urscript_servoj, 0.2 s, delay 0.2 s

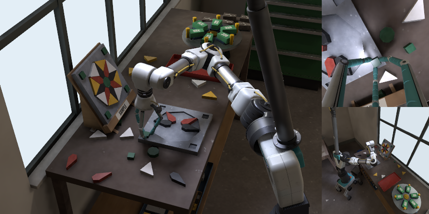R joints 132 74 -95 127 105 -100 47, 533 -345 834, 0 0 -100, 99 12 0, 27, tips 0 -20 199, 17 10 199, -18 11 199. Torso joints 126. Base. Camera 565 953 1974, -6 -79 -61, -100 8 -1
servoj([2.3055, 1.2918, -1.6628, 2.2108, 1.8324, -1.7431, 0.8144])
rq_move(215)
set_thumb([0.000, -0.020, 0.199])
set_index([0.017, 0.010, 0.199])
set_middle([-0.018, 0.011, 0.199])
set_torso([0.126])
set_base([0.000, 0.000, 0.0000])

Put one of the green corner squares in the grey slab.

rq_move(211)
set_thumb([0.000, -0.021, 0.199])
set_index([0.018, 0.011, 0.200])
set_middle([-0.019, 0.011, 0.200])
